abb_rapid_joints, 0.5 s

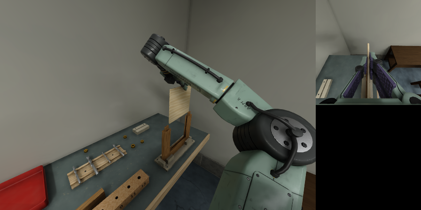R joints 48 122 -60 88 65 -110 -110, 796 -78 1263, 63 -52 -58, -63 -78 2, 5. Torso joints 603. Base. Camera 249 8 1371, 93 8 -37, 8 -100 0
MoveAbsJ [47.8,122.3,-60.4,87.8,65.5,-109.9,-110.0], vmax, fine, tool0;
g_MoveTo 5.0;
Set_torso [603.4];
Set_base [0.0,0.0,0.0];

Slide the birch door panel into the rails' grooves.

MoveAbsJ [48.3,120.6,-60.5,90.0,65.3,-110.2,-107.7], vmax, fine, tool0;
g_MoveTo 0.5;
Set_base [-0.1,-0.2,0.0];
